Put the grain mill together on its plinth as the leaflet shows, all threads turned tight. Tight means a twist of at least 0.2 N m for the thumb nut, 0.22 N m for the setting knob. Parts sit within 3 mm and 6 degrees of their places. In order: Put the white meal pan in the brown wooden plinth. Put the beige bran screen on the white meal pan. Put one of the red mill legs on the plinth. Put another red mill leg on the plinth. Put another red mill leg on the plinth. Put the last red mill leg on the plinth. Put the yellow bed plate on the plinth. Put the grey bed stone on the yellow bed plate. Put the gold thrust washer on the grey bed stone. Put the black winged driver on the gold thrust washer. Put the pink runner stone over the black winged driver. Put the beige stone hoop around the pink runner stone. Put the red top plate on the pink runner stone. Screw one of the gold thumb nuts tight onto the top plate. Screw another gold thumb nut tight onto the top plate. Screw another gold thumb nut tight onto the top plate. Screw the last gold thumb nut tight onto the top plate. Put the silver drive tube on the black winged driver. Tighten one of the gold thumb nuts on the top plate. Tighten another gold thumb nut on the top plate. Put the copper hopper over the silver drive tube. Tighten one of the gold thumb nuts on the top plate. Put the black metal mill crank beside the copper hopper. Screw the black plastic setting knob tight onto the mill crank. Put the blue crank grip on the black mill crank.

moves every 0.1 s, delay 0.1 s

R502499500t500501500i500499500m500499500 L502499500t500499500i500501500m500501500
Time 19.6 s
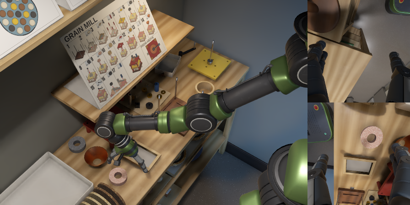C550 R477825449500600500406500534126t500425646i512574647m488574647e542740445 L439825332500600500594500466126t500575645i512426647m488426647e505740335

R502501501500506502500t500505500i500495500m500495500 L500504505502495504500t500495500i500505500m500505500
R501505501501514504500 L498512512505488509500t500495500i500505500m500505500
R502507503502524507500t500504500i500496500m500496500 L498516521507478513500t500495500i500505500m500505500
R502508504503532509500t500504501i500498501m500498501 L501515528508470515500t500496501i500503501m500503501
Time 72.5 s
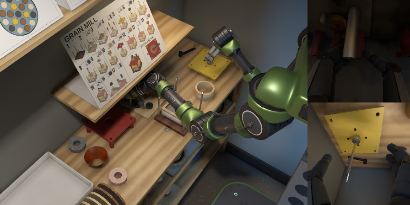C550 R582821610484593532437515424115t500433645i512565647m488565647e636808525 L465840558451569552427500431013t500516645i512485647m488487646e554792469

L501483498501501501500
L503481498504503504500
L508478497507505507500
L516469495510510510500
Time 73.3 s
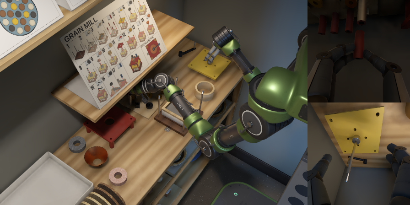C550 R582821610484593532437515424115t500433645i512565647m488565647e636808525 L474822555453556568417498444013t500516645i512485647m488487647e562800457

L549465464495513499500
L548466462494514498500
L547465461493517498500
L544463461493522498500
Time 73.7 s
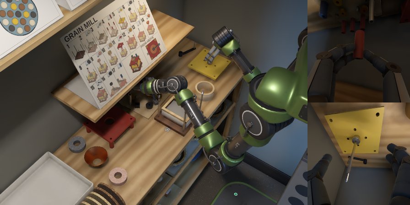C550 R582821610484593532437515424115t500433645i512565647m488565647e636808525 L491810544464559572410497457013t500516645i512485647m488487647e570806445

L541463462493527498500
L536470467492532497500
L529481473490534497500
L519493483490530497500
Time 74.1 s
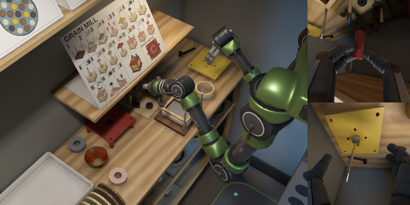C550 R582820610484593532437515424115t500433645i512565647m488565647e636808525 L506798531492568573400497492013t500516645i512485647m488487647e574808436

L510503490492522497500
L504505496495512498500
hold
hold
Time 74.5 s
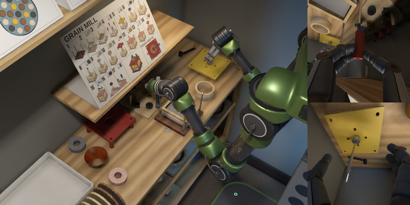C550 R581821610484593532437515424115t500433645i512565647m488565647e636808525 L508799529507573568401500511013t500516645i512485647m488487647e571808437

L501500499500501500500
hold
hold
hold
hold
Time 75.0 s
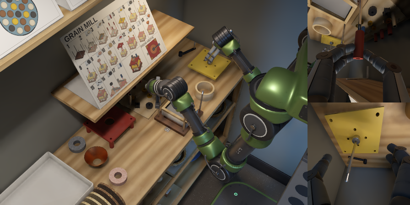C550 R582821610484593532437515424115t500433645i512565647m488565647e636808525 L509799529508573568401500512013t500516645i512485647m488487647e571808437

L502500501
L503502501
L503505501
L502506500
L501507499
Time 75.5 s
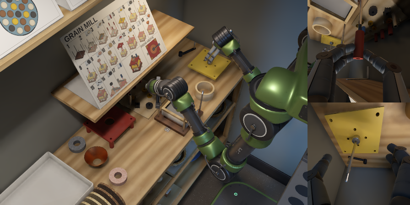C550 R582821610484593532437515424115t500433645i512565647m488565647e636808525 L509800529508573568401500512013t500516645i512485647m488487647e571808437

L500507499
L500506499
hold
L501501499
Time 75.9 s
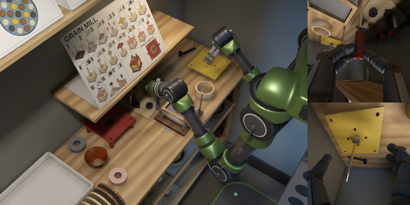C550 R582821610484593532437515424115t500433645i512565647m488565647e636808525 L509803529508573568401500512013t500516645i512485647m488487647e572808436

hold
hold
L501513499
L501528499
L501541499
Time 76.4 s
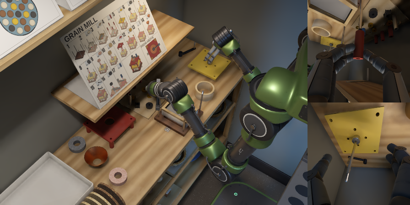C550 R582821610484593532437515424115t500433645i512565647m488565647e636808525 L509804529508573568401500512013t500516645i512485647m488487647e573808436

L501545499
L500546499
L500547499
L500546499
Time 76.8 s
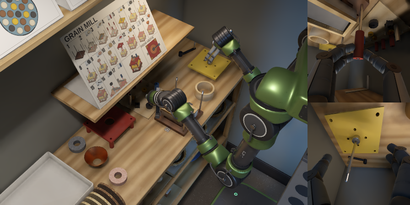C550 R582821610484593532437515424115t500433645i512565647m488565647e636808525 L509818529508573568401500512013t500516645i512485647m488487647e577809431

L501546499
L501540499
L501533499t500495499i500506498m500505498
L501520499t500498499i500502499m500502499
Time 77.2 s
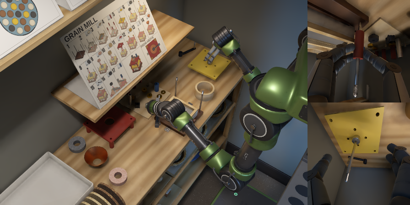C550 R582821610484593532437515424115t500433645i512565647m488565647e636808525 L509834529508573568401500512013t500516645i512485647m488487647e580810428

Lt500501500i500499500m500499500
Lt500502500i500498500m500498500
Lt500503500i500497500m500496500
Lt500504500i500496500m500495500
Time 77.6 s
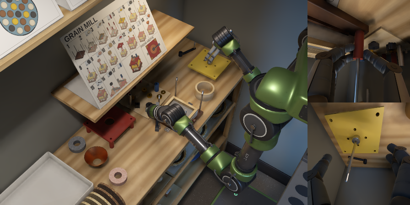C550 R582821610484593532437515424115t500433645i512565647m488565647e636808525 L509839529508573568401500512016t500517645i512483647m488486647e581810427

Lt500505500i500495500m500492500
Lt500503500m500493500
Li500498500m500494500
Lt500501500m500495500
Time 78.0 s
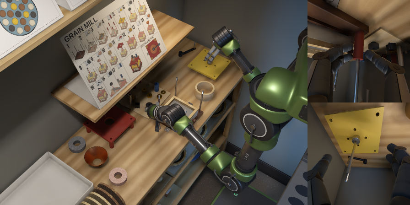C550 R582821610484593532437515424115t500433645i512565647m488565647e636808525 L509839529508573568401500512026t500522645i512478647m488480646e581810427

hold
hold
Lm500498501
hold
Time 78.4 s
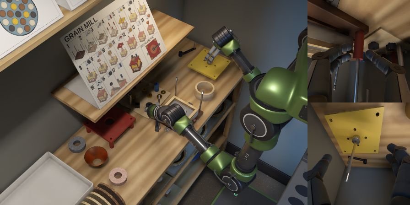C550 R582821610484593532437515424115t500433645i512565647m488565647e636808525 L509839529508573568401500512029t500523645i512478647m488476646e581810427

Lm500499501
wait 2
L501486499m500500501
L501473498500499500500t500501501i500499500m500498501
L501461491501498500500m500499500
L501456484502496501500t500501500m500500499
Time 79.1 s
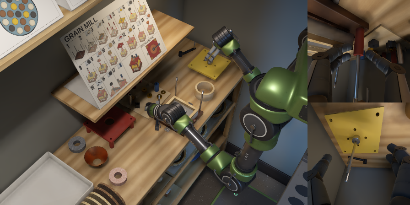C550 R582821610484593532437515424115t500433645i512565647m488565647e636808525 L509835529508573568401500512029t500523645i512478647m488476647e581810427

L502449480504494501500i500499500
L503444484506492501500m500501500
L502443501508491501500
L499449521510491501500
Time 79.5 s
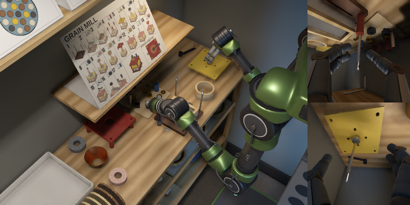C550 R582821610484593532437515424115t500433645i512565647m488565647e636808525 L510819524503570571400499506031t500524645i512477647m488476646e582810426

L490466541510492501500
L480485552510494501500
L470505554509496501500
L463519550507498501500
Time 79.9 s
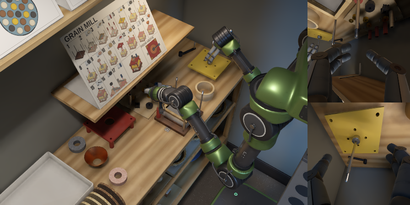C550 R582821610484593532437515424115t500433645i512565647m488565647e636808525 L507806535495562578400498496031t500524645i512476647m488477647e577809432

L459530544505501500500
L457536539503503500500
L456540535501505500500
L456541534498506500500
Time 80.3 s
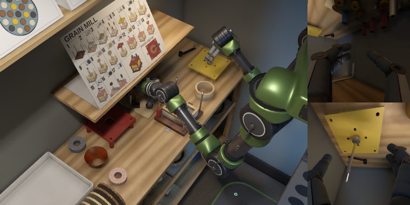C550 R582821610484593532437515424115t500433645i512565647m488565647e636808525 L494814551495557582400498496031t500524645i512476647m488477647e568806443

L455539533494508500500
L456535532490509499500
L462528526488509499500
L471520520488507499500
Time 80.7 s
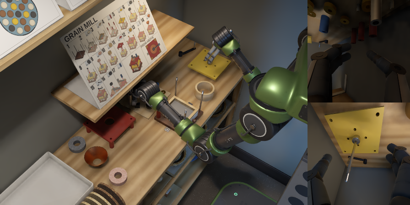C550 R582821610484593532437515424115t500433645i512565647m488565647e636808525 L479827563503561579400498505031t500524645i512476647m488477647e554799455

L483512510492504500500
hold
L498501499
hold
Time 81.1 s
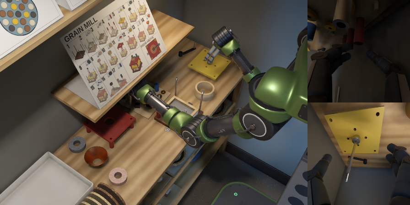C550 R581821610484593532437515424115t500433645i512565647m488565647e636808525 L471833568508569572401500511031t500524645i512476647m488477647e545791464

L500499499
hold
L500504499
L501511499499501500500
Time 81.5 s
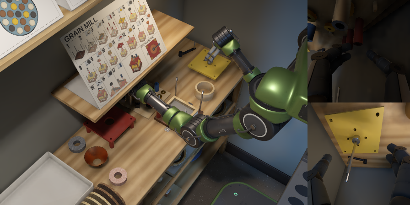C550 R582821610484593532437515424115t500433645i512565647m488565647e636808525 L471833568508569572401500511031t500524645i512476647m488477647e545791464

L501518498
L501520498
L500516498
L500509499
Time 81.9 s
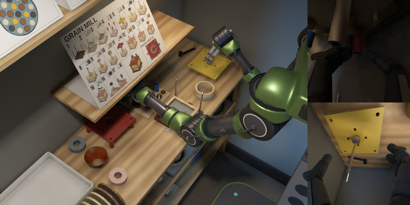C550 R582821610484593532437515424115t500433645i512565647m488565647e636808525 L471839568509570571401500512031t500524645i512476647m488477647e544790465

hold
L501501499
Lt500495500i500506500m500506500
hold
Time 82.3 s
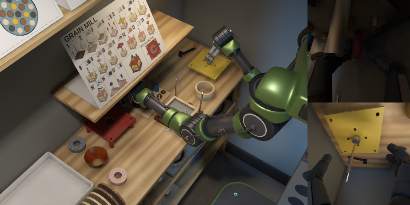C550 R582821610484593532437515424115t500433645i512565647m488565647e636808525 L471841568509570571401500512031t500524645i512477647m488477647e544790465

L501499499i500506500m500506500
Lt500495500i500506500m500506500
Li500506500m500506500
Lt500495500i500506499m500506499
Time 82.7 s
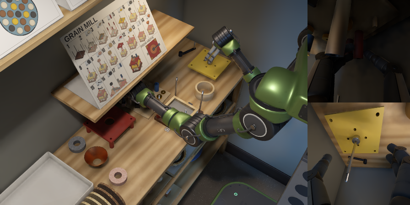C550 R582821610484593532437515424115t500433645i512565647m488565647e636808525 L471841568509570571401500512017t500518645i512484647m488484647e544790465

Lt500499500i500502499m500501499
Lt500496498i500504498m500503498
Lt500493497i500506498m500505498
Lt500491496i500508497m500507497
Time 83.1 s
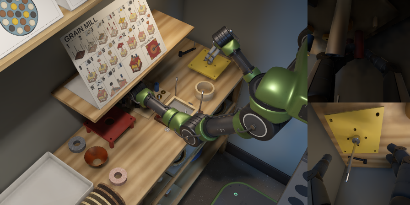C550 R582821610484593532437515424115t500433645i512565647m488565647e636808525 L471841568509570571401500512015t500517645i512485647m488486646e544790465

L500496499t500492497m500506498
L501491499m500506498
L501486499
L501483499
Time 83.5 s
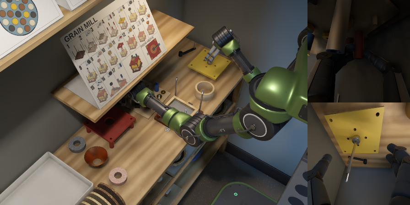C550 R582821610484593532437515424115t500433645i512565647m488565647e636808525 L471840568509570571401500512014t500516645i512485647m488486646e544790465

L503483497501499500500
L506484494503498500500
L514484487505495501500
L524483479507491501500
